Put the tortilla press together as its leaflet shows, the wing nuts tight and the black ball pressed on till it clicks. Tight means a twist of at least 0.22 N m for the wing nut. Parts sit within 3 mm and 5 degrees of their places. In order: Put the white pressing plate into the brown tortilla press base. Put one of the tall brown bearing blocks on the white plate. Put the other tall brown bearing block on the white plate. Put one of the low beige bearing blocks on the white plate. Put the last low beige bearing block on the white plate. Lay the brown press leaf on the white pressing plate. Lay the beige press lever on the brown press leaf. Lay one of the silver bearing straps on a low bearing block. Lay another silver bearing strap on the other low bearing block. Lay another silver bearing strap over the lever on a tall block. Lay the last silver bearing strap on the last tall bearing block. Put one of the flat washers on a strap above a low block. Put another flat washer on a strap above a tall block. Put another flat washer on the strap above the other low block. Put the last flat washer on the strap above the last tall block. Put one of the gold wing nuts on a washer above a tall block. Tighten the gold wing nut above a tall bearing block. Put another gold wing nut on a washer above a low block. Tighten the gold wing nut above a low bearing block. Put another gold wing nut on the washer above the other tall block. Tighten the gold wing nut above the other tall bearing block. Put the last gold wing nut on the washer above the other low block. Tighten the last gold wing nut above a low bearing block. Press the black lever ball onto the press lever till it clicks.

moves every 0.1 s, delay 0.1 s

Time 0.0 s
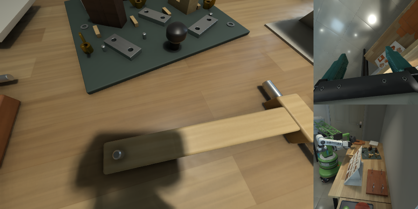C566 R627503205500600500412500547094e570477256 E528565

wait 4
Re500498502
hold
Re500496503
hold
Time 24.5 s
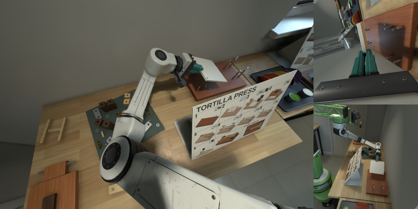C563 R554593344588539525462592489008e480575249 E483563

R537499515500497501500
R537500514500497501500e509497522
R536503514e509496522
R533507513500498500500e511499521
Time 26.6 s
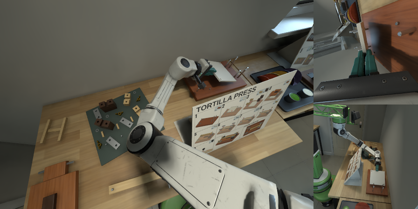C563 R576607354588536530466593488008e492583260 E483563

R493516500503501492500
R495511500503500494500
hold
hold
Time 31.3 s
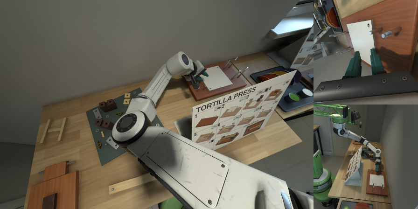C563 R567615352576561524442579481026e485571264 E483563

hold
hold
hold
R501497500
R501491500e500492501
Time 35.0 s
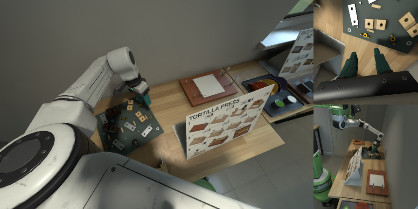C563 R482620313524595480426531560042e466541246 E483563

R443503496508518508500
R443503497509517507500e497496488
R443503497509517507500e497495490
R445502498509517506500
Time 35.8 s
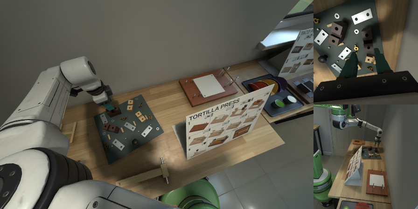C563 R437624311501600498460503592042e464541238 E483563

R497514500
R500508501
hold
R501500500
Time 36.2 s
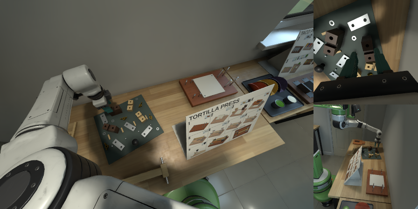C563 R435630311500600499463501593042e465545239 E483563

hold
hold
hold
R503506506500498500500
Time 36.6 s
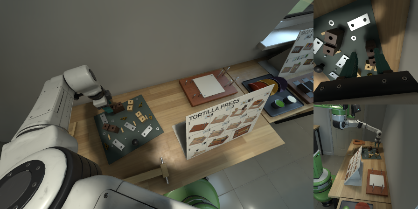C563 R435630311500600499462501593042e465545239 E483563

R506513513501497500500
R508521514501497500500e506510516
R505523510500497501500
R503520505
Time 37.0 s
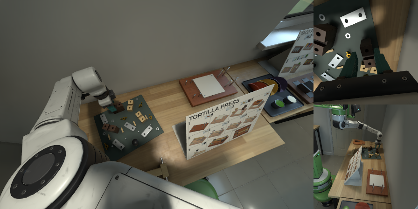C563 R437637315500600500459500591042e466548243 E483563

R501516502
R499508499
hold
hold
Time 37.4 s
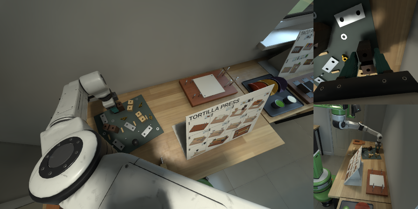C563 R437643316500600500458500591042e468552246 E483563

R500499500500500500483
hold
hold
hold
hold
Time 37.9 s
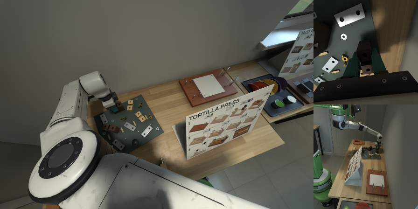C563 R437642316500600500458500591030e468552246 E483563

hold
R501500500500500500494
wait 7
R500491500
R502480500500499500500
R507468502500496500500
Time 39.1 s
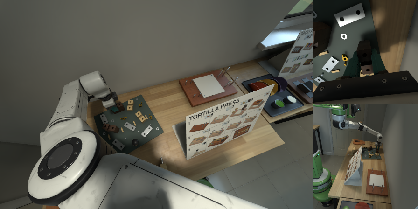C563 R438641316500600500458500591030e468551246 E483563

R516463504500492500490
R533471508500485499500e494479494
R547484511500478499500e497485499
R554493513500475499500e500492505
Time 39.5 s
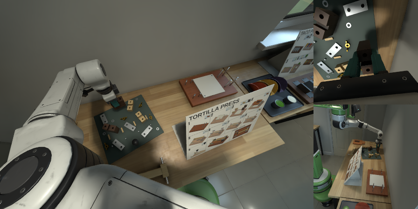C563 R445628318499600500447499585030e465543242 E483563

R555494513500474500500e501494509
R555494512500474500500e502495513
R555494513500473499500e503495514
R555493513500473499500e505497518
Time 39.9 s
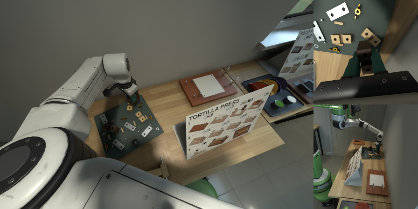C563 R468626323499600500420499560029e465540245 E483563

R554494513500474500500e506497520
R555494513500474500500e508499523
R555494513500474499500e510500526
R555493513500474499500
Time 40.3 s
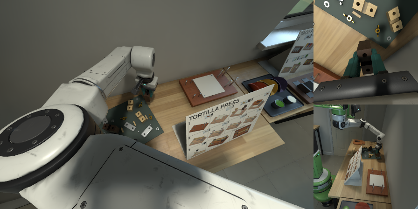C563 R491624329499600500403499525029e468539254 E483563

R554494512500474500500
R554494512500473500500e516502531
R555494513500473499500e518501532
R555494513500474499500
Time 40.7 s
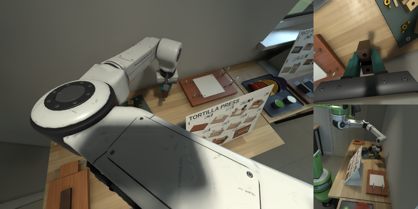C563 R513621334499600500401499487029e473539266 E483563

R554494513500474500500
R554494513500474500500
R554494513500474500500e528501533
R555494513500474500500e531500533
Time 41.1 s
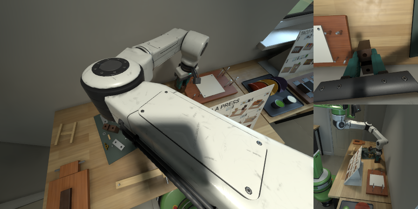C563 R537619340500600500413500452029e483541280 E483563

R555494513501474500500e534503532
R554494512501474500500e536505530
R554494512500474500500e538503529
R554493512500474499500e541502528
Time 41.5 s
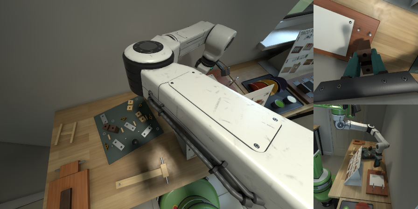C563 R559617345500600500437500422029e497542293 E483563

R555493513501474499500e543501526
R554494513501474500500e545500524
R554494513500474500500e548500522
R554493513500474500500e549499519
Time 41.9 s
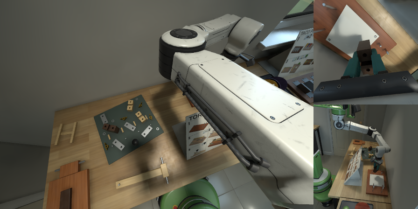C563 R583614351500600500470500405029e515543304 E483563

R554494512501474500500e550499516
R553494512501475500500e551499513
R549494511501476500500e548499509
R542497510501480500500e544500506
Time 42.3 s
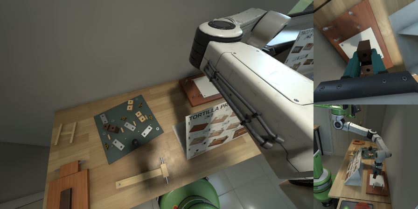C563 R605612356500600499508499400029e537543311 E483563

R532501507501485500500e534500503
R518505504500491499500
R506509502
R500507501
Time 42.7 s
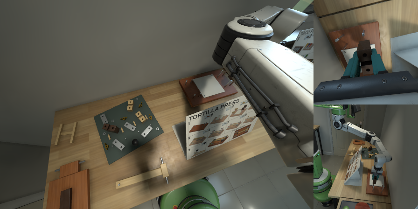C563 R619612359500600500530500405029e551543313 E483563

R500503500501500500500
hold
hold
hold
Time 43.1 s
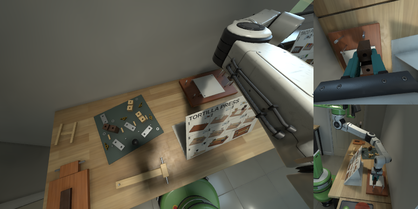C563 R619614359500600500531500405029e552544313 E483563

hold
R506500502
R511502504
R513503503
R509502503500500500500
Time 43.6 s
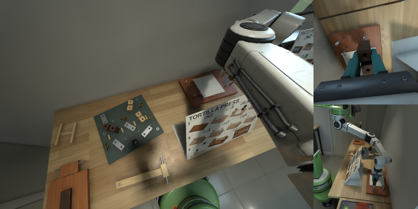C563 R622615360500600500531500405029e555544313 E483563

R505501502
R502500501
hold
hold
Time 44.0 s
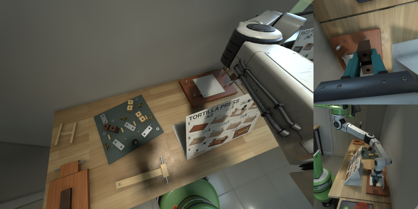C563 R624616361500600500531500405029e558545312 E483563

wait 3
R500501499
R500502499
R500504500
R500504500
R500504500
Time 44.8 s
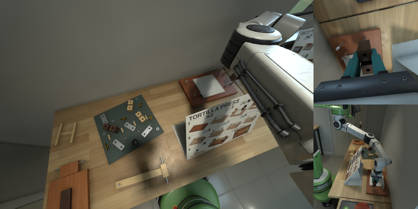C563 R624617361500600500531500405029e558545312 E483563

R500504499
R500504499
R500504500
R500503500
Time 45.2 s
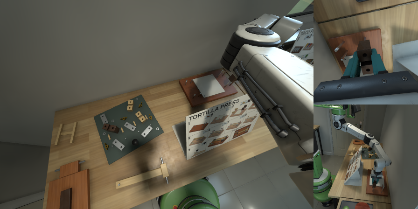C563 R624619361500600500531500405029e558547312 E483563

R501504500
R500503500
hold
hold
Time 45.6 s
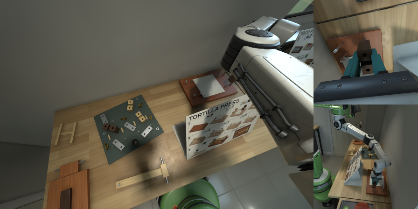C563 R624621361500600500531500405029e559548312 E483563

hold
R500507500
R500515500
R500521500
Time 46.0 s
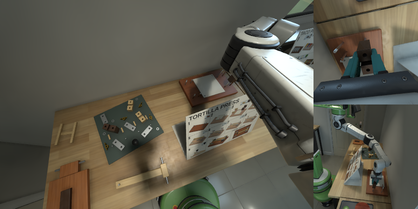C563 R624621361500600500531500405029e559548312 E483563

R500523499
R500523499e506510497
R500522499e508509498
R500517500e507508498
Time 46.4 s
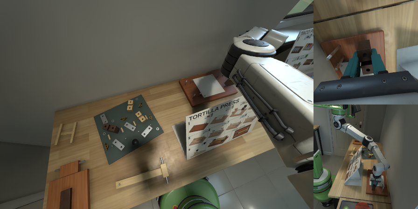C563 R624631361500600500531500405029e562553310 E483563

R500512500e504505498
R500506500
hold
hold
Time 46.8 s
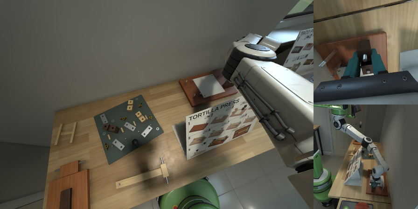C563 R624637361500600500531500405029e564555309 E483563

hold
R500499500500500500510
R500499500500500500507
hold
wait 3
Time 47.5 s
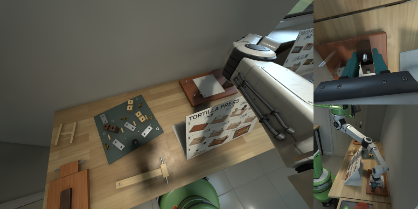C563 R624637361500600500531500405036e563555309 E483563

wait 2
R500491500
R499480499
R492468497
R482465493500501500505
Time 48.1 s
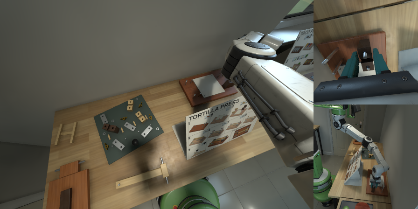C563 R624633361500600500531500405036e562553310 E483563

R467476487499503500500
R454491481499504500500e444495498
R447500478499504500500e440498493
R446501478500504500500e441500488
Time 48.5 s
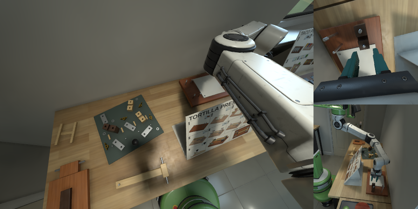C563 R611623356500600500527500404036e544549311 E483563

R447501478500504500500e444501484
R447501478499505500500e447500481
R447502478499505501500e449500478
R446502478499504501500e452499476
